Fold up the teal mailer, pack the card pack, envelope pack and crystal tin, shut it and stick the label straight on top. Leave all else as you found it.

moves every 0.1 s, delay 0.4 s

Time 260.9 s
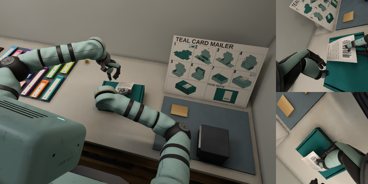C551 R474659379518526595497596474000t513533604i518541605m503542605e528644317 L462658399480597483425474439013t512474605i518448606m504448605e387603359

R500504497498500501500 L513513494
R499503498497500501500 L506514496
R499503498497499500500 L502514496
R499503497497499500500 L501514497
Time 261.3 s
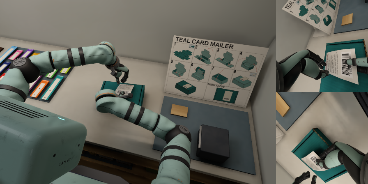C551 R474663377517527595494596473000t513533604i518541605m503542605e528647315 L473662395480596483426474439013t512474605i518448606m504448605e396605360

R500502498497500501500 L502511497
L501504498
hold
hold
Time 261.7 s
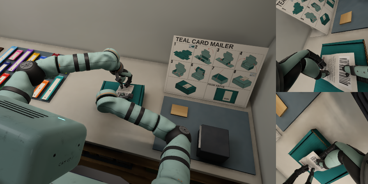C551 R474665377516532593494595469000t513533604i518541605m503542605e528647315 L475669394480597483426474439013t512474605i518448606m504448605e398609359

Rt501511496i499493497m501497499 Li500497501
R500498499t500504499i500498499m500499500
R500498498t500499500i500501500m500501500 Li500496501m500498501
Rt500498500
